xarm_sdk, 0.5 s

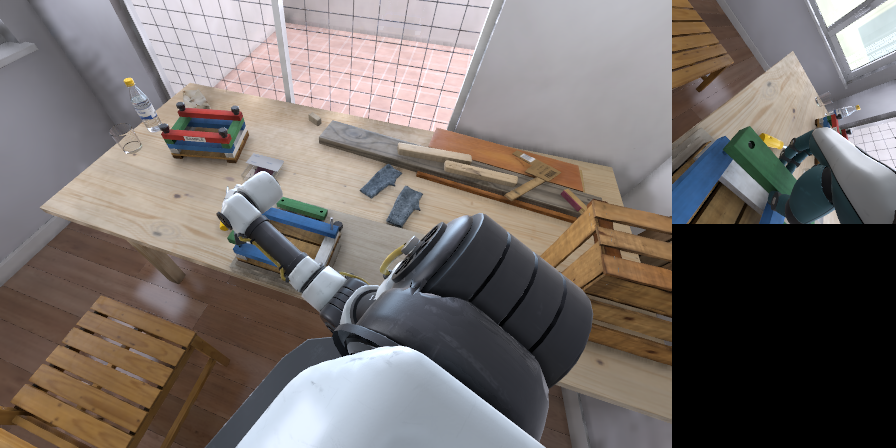R 543 -290 142, 13 -30 -95, 93 37 1, 26, tips 15 26 124, 23 67 125, 6 67 125, -10 43 56, -22 41 51. Base. Head -51 54. Camera 38 -60 793, 37 -45 -81, -77 -64 0
arm.set_servo_cartesian([542.7, -289.7, 141.8, 179.3, 18.9, 111.2])
arm.set_gripper_position(226)
arm.move_thumb(15.1, 26.3, 124.0)
arm.move_index(22.8, 67.1, 125.0)
arm.move_middle(5.9, 66.7, 125.3)
arm.move_ring(-10.1, 43.2, 55.9)
arm.move_little(-21.8, 41.4, 51.3)
base.move(0.0, 0.0, 0.0)
head.move(-50.6, 53.8)

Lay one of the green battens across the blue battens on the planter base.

arm.set_servo_cartesian([543.0, -290.3, 109.1, 179.3, 18.9, 111.2])
arm.set_gripper_position(97)
arm.move_thumb(16.9, 62.3, 109.0)
arm.move_index(21.5, 48.2, 119.1)
arm.move_middle(5.1, 46.2, 115.8)
arm.move_ring(-10.2, 43.5, 55.6)
arm.move_little(-21.2, 41.0, 51.7)
base.move(0.2, 0.1, 0.0)
